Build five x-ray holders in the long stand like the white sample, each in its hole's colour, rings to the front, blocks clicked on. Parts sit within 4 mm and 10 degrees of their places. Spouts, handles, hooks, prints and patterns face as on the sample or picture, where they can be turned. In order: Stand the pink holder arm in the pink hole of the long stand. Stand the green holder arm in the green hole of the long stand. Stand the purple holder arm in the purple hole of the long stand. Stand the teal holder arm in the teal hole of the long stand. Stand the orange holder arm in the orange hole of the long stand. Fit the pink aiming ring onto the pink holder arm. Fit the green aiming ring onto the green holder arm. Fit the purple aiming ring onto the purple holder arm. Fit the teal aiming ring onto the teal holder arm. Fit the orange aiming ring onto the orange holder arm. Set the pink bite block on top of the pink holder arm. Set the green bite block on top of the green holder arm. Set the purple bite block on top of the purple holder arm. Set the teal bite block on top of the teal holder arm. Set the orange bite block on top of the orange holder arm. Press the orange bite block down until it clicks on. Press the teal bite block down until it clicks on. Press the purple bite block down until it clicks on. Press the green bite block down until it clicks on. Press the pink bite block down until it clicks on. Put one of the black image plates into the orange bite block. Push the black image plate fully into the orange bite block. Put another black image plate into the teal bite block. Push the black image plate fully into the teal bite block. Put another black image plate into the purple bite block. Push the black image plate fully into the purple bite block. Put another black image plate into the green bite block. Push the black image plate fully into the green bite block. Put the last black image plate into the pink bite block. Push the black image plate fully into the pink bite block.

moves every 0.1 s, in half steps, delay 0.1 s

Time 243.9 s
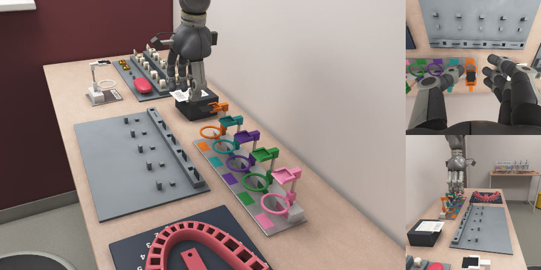C534 R497602451496600505460494591040t500467676i530539678m500531678r470538678e426477414

R497508492508502477500
R494510489512502469500
R494510489514502465500
R496512488513502463500
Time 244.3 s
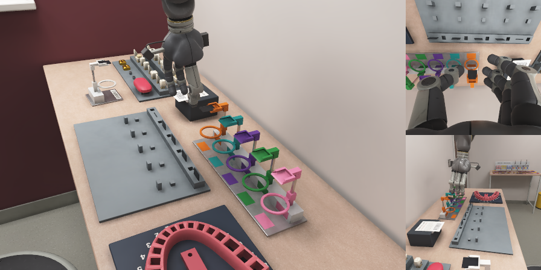C534 R497604450514598512460495592040t500467676i530539678m500531678r470538678e421472411

R494514489513502463500
R493514488514502465500
R495514486515500464500
R496516488514500462500
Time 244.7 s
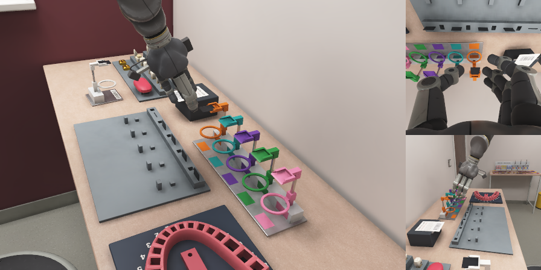C534 R496607448540589521460496592040t500467676i530539678m500531678r470538678e416466408

R496516488513502463500
R496516491513502463500
R497516490514502462500e536532501
R498516487514502462500e547544493
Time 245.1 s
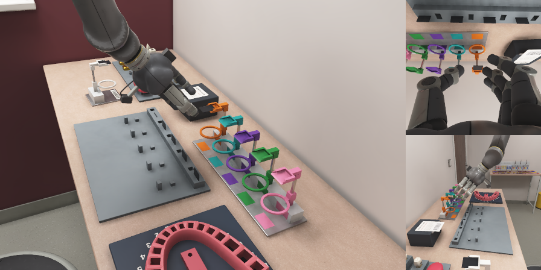C534 R496610446562573529460498592040t500467676i530539678m500531678r470538678e417468410

R498518487513502463500e556556491
R498518491513502463500
R498518491514502462500
R499518488514500462500
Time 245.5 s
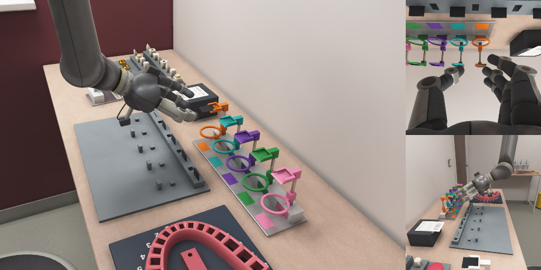C534 R496613444580550534462499592040t500467676i530539678m500531678r470538678e428479408

R501520492513500463500
R516518501510502473500
R529516509505500484500
R527512510
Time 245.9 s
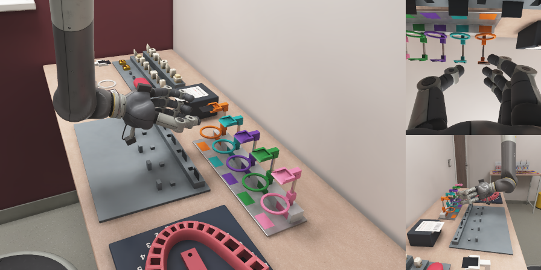C534 R498616443589528536462499593040t500467676i530539678m500531678r470538678e441497403

R516508505500500497500
R507502502
hold
hold
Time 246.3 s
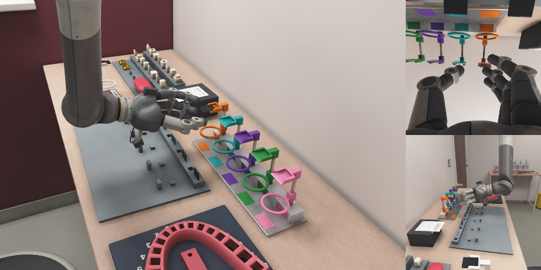C534 R501617444589526537462500593040t500467676i530539678m500531678r470538678e443502404

hold
R511500504
R522500509
R528500514
R528500517
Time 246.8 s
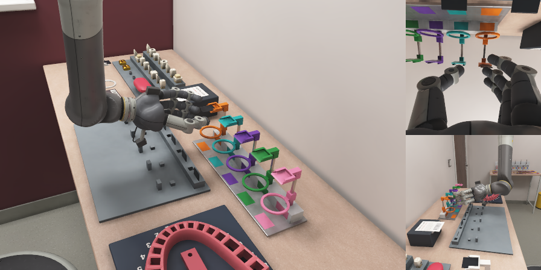C534 R503617445589526537462500593040t500467676i530539678m500531678r470538678e442502404

R518500511
Rm500502501
Rm500503501
Rm500504501
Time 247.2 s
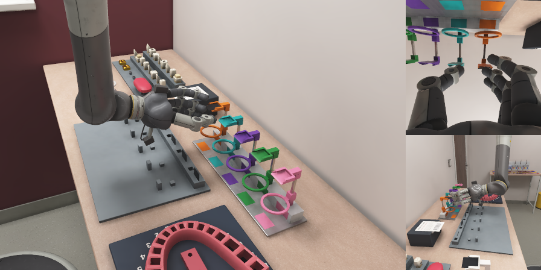C534 R507617447589526537462500592039t500467676i530539678m500530678r470538678e442502406

hold
R493498498
R470492490498500504500m500501500
R452488489496500511500m500499499
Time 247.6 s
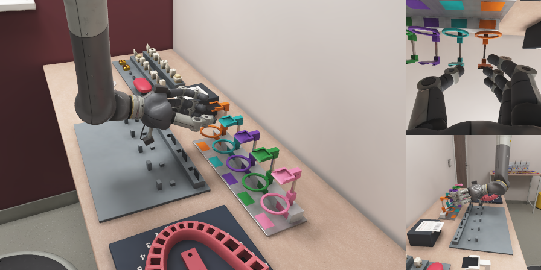C534 R507617447589526537462500592042t500467676i530539678m500533679r470538678e442501406

R459494498492500523500m500498499
R477502512487498532500
R487506520485498536500m500499500
R487506520486500538500m500499500
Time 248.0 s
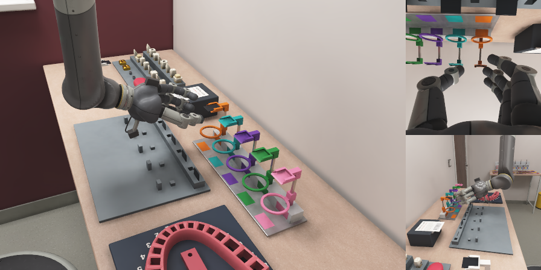C534 R499617447584542535461500592041t500467676i530539678m500532678r470538678e436490410

R487504520486500538500
R488506517485498536500
R489506518486498538500
R489506518486500538500
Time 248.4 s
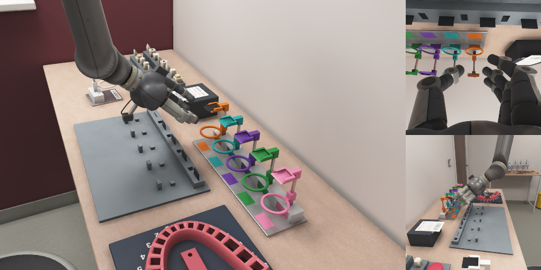C534 R496619451569566530461500592040t500467676i530539678m500531678r470538678e426478416

R489506518486500538500
R487508520486498538500
R489508518486498538500
R489508518486500538500
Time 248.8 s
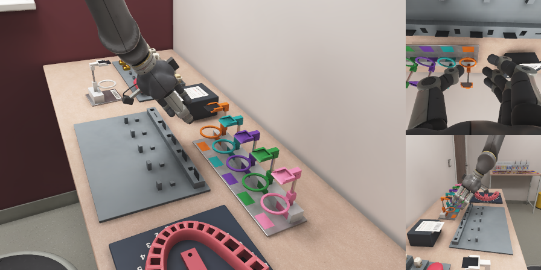C534 R493621455547585522460498592040t500467676i530539678m500531678r470538678e420473420

R489508518485500536500
R487510520485498536500
R489510518486498538500e517532530
R490510517486500538500e521540532
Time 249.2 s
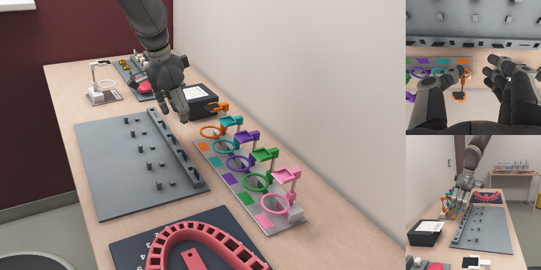C534 R489623459522597512459498591040t500467676i530539678m500531678r470538678e421476425

R489510518485500536500
R487512520485500536500
R483516525487500537500
R477522529488500534500
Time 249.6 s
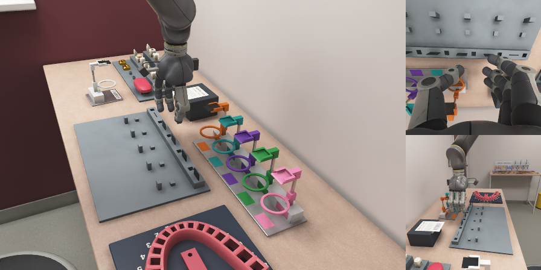C534 R486625463495600501459497591040t500467676i530539678m500531678r470538678e426486432

R465530541489500526500
R460534547494500515500
R473522530498500507500
R493506508500500503500
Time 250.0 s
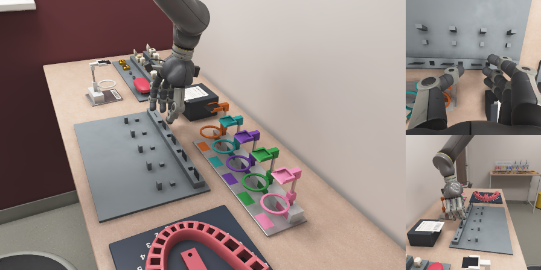C534 R479631471476597493459496591040t500467676i530539678m500531678r470538678e431499439

hold
R499500498
R498504501
R500518500
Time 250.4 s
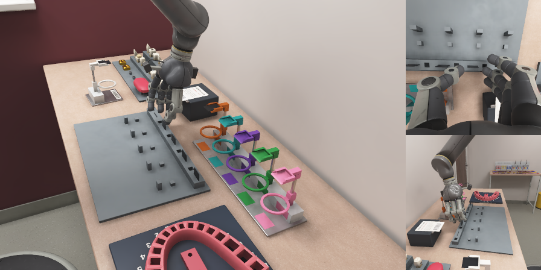C534 R478632472475596493459496591040t500467676i530539678m500531678r470538678e431500440

R500532500
R499536498
R500528500
R500514500
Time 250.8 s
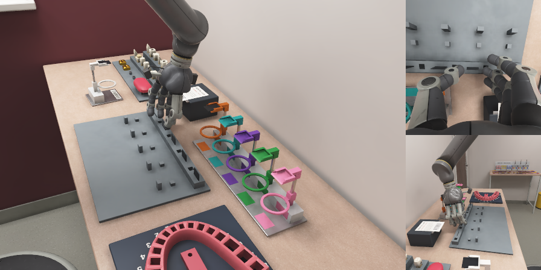C534 R478637472474596493460496591040t500467676i530539678m500531678r470538678e432504441

hold
hold
hold
Rt500508500m500490500
hold
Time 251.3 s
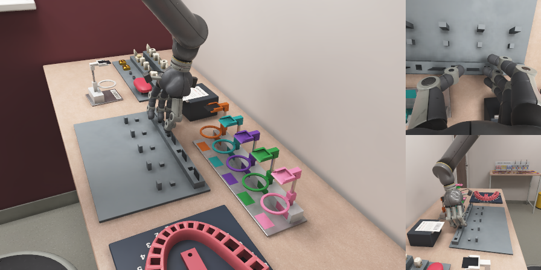C534 R478639472475596493459496591040t500467676i530539678m500531678r470538678e433505441

Rm500491500
hold
Rt500505500m500493499
Rt500507500m500490498
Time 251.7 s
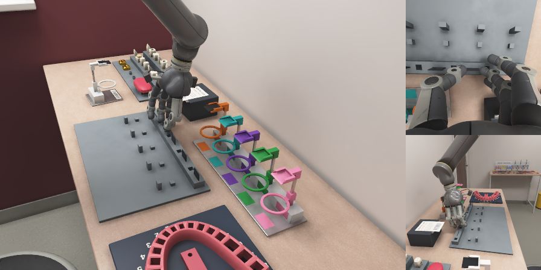C534 R478639472475596493459496591028t500473676i530539678m500524679r470538678e433505441

Rt500509500m500487497
Rt500511499m500485496
Rt500512497m500483495
Rt500512495m500481493
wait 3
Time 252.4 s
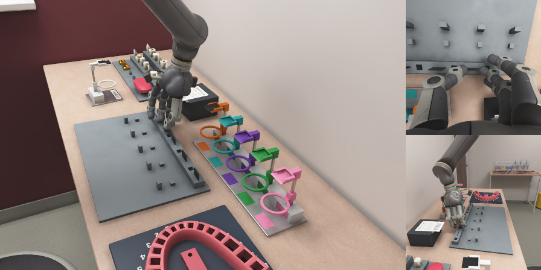C534 R478639472475596493459496591025t500475677i530539678m500523679r470538678e433505441

R500484500
R500464500
R500450500
R499448496502500499500
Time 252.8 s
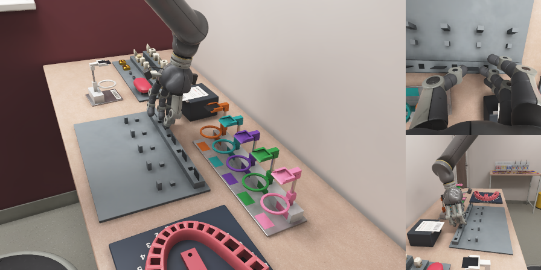C534 R479635472475597493459496591025t500475676i530539678m500523679r470538678e432502440

R508460484506498488500
R515478469511498474500
R516486461515500469500
R516486461515500466500
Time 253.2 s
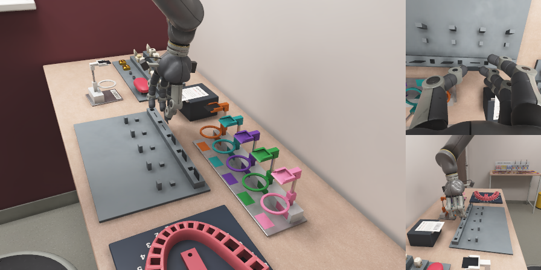C534 R480627469484599498458496591025t500475676i530539678m500523679r470538678e428491436

R519486461517500465500
R517486462517500465500
R517486460515500466500
R517488462515500466500
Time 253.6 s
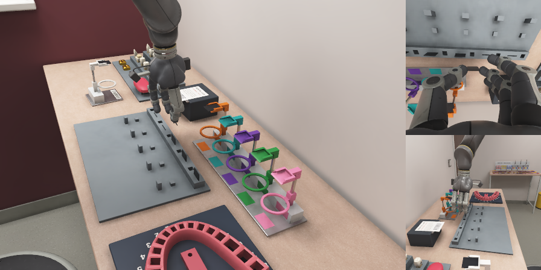C534 R485624461510599510457495590025t500475676i530539678m500523679r470538678e423478426

R518490464518500467500
R520490463517498465500
R520488460515498466500
R519488461515500466500
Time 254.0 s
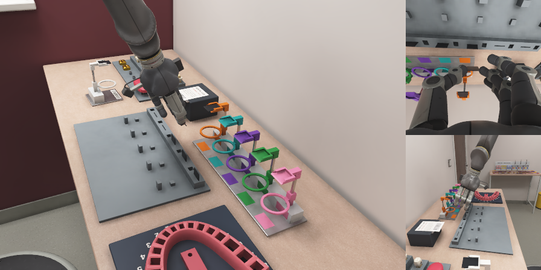C534 R489622453534591522456495590025t500475676i530539678m500523679r470538678e422473414

R519490461517500465500e520514416
R518492464517498465500e524524412
R520490463517498465500
R520490463517498465500
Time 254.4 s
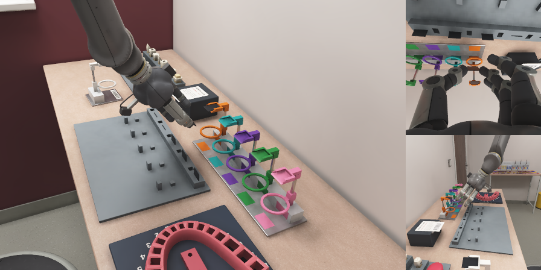C534 R494619445555577532454496589025t500475676i530539678m500523679r470538678e426475397

R521492465517500465500
R521492465517500465500
R520492463517498465500
R519494466516498468500
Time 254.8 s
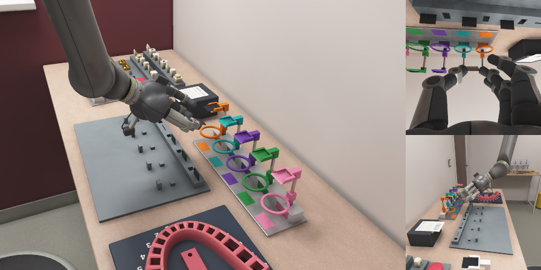C534 R499616437573556540454497589025t500475676i530539678m500523679r470538678e431484382

R527502480513500473500
R532508493508500481500
R527508503504500489500
R516504501502500493500
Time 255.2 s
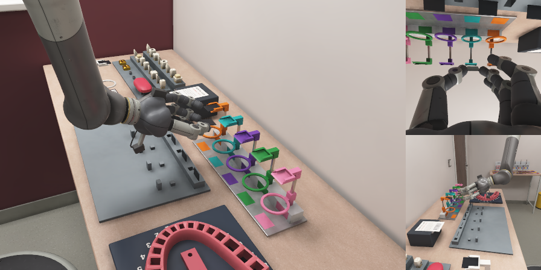C534 R505615432581537545453498588025t500475676i530539678m500523679r470538678e436496371

hold
hold
R501500502
hold
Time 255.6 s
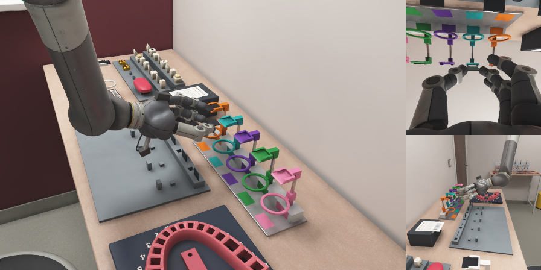C534 R507616433582534545453498588025t500475676i530539678m500523679r470538678e437499371

R500500500
hold
R503502500500498500500
R506506501501496502500
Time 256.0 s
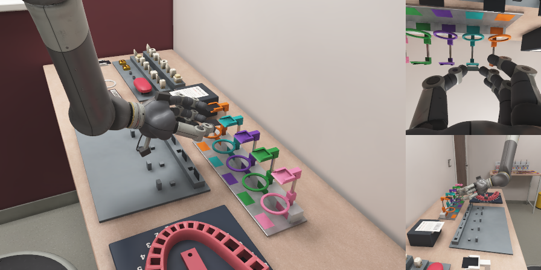C534 R507616433582534545452498588025t500475676i530539678m500523679r470538678e437499371

R510508503
R514506505
R514502509
R517500510
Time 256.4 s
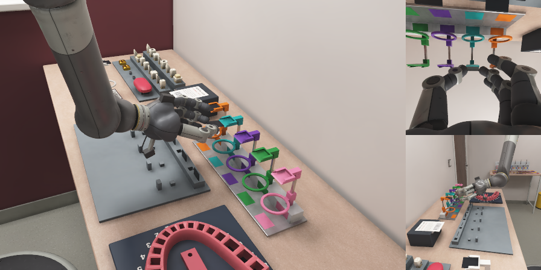C534 R509617433581535547451497587025t500475676i530539678m500523679r470538678e438500371

R519500508
R519498508
R519498508
R519500508502498499500t500501499m500496498
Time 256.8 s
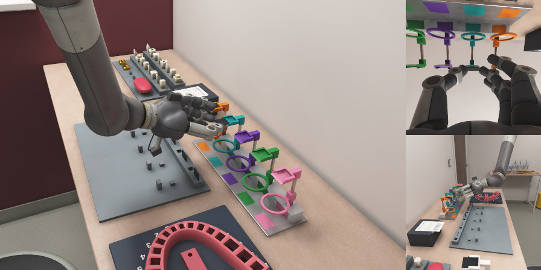C534 R513617436581535547451497587025t500475676i530539678m500523679r470538678e439501373

R516502508m500494497
R508500504t500502498m500492496
Rt500504498m500489495
Rt500507497m500487495
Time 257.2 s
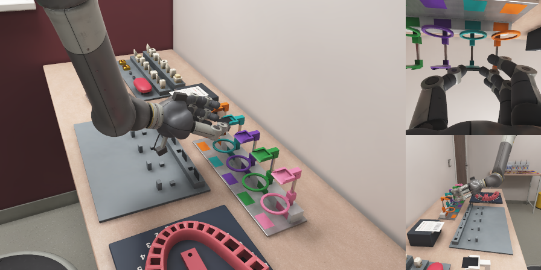C534 R516617437581534548450497587027t500473676i530539678m500523678r470538678e440502374

Rt500510497m500486496
Rt500502500m500496499
Rt500492500m500514500
Rt500488500m500512498
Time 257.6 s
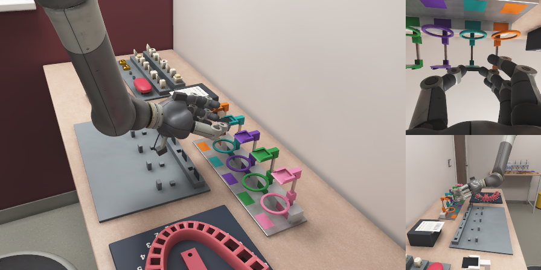C534 R516617437581534548450497587027t500472676i530539678m500522678r470538678e440502374

Rt500486499m500511497
Rt500496500m500504500
Rt500503500m500499502
Rt500506500m500497502
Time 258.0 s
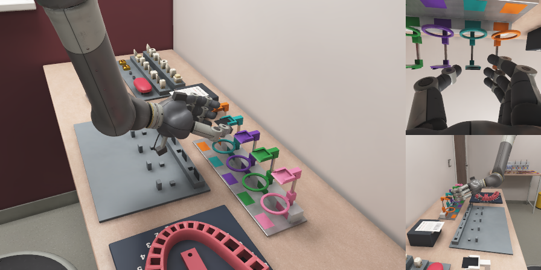C534 R516617437581534548450497587049t500461676i530539678m500534676r470538678e440502374

Rt500505500m500497501
hold
hold
R486500495501508494500e503514488
R474502489502516489500
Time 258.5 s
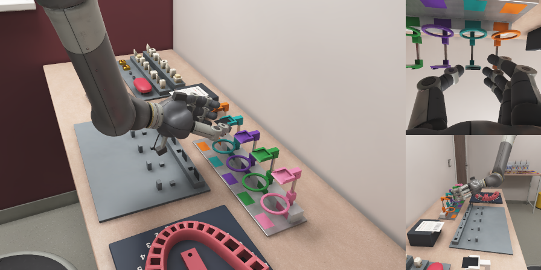C534 R516617437581534548450497587041t500467676i530539678m500531678r470538678e440502374

R466504485502518489500
R471502484502516489500
R486502471
R503502458
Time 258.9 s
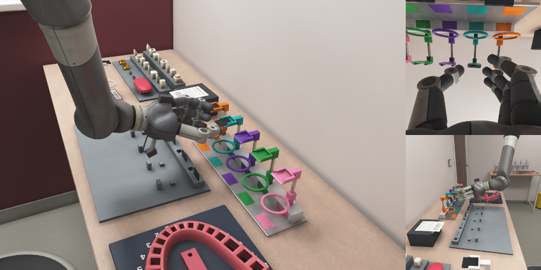C534 R510617434589527538461500592041t500467676i530539678m500531678r470538678e441508370

R518500467
R526500488
R528500507
R523500511
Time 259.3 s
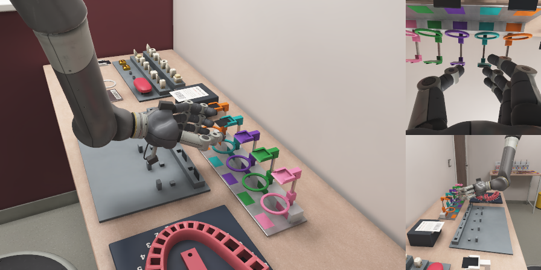C534 R513617428589526537462500592041t500467676i530539678m500531678r470538678e440508368

R512498506500502500500
Rm500499501
R501500502
Rm500499502
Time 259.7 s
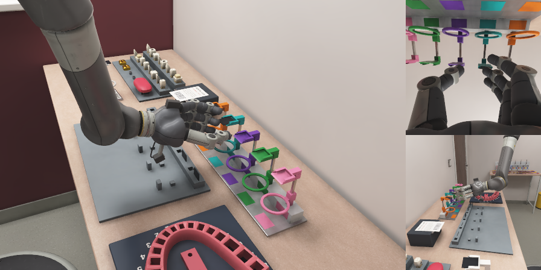C534 R516617429589526537462500593040t500467676i530539678m500531678r470538678e441508369

hold
hold
R501500502m500500499
R504500502m500501498
Rm500502497
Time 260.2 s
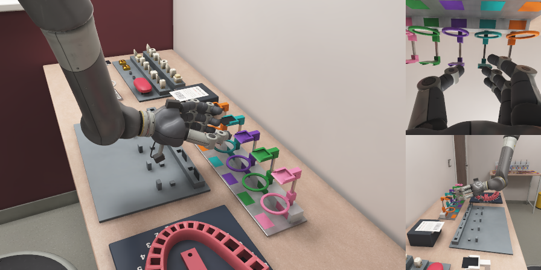C534 R516617429589526537462500593039t500467676i530539678m500530679r470538678e441508369

Rm500503497
Rm500504498
Rm500501501
Rm500499502
